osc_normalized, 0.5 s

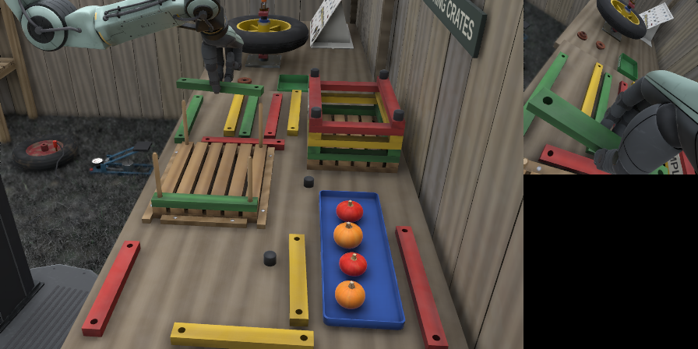R 598 196 1031, 0 1 -100, 3 100 1, 24, tips 20 34 148, 30 77 150, 8 78 150, -13 52 68. Base. Camera 1001 -929 1483, -22 83 -52, 97 25 0

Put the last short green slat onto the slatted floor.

[0.085, -0.160, 0.015, -0.002, -0.006, 0.295, 0.84, 0.000, 0.000, 0.000, 0.000, 0.000, 0.000, 0.000, 0.000, 0.000, 0.000, 0.000, 0.000, 0.000, 0.000, 0.000]
